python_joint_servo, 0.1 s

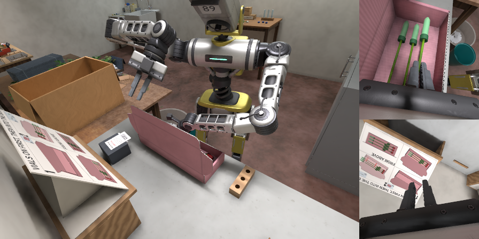R joints 126 36 -98 111 -104 95 -130, 490 -161 1237, 67 -26 -70, -16 86 -48, 17. L joints 67 3 -104 92 -102 38 -19, 281 -184 855, -18 -61 -77, -96 28 0, 5. Torso joints 462. Base. Camera 891 210 1535, -68 -38 -62, -41 90 -11
right.servo_j([2.197, 0.623, -1.710, 1.945, -1.818, 1.663, -2.261])
right.gripper.move(0.017)
left.servo_j([1.164, 0.060, -1.822, 1.603, -1.780, 0.664, -0.335])
left.gripper.move(0.005)
torso.move(0.462)
base.move(0.000, 0.000, 0.000)

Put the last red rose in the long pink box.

left.servo_j([1.133, 0.054, -1.838, 1.566, -1.785, 0.643, -0.366])
left.gripper.move(0.000)
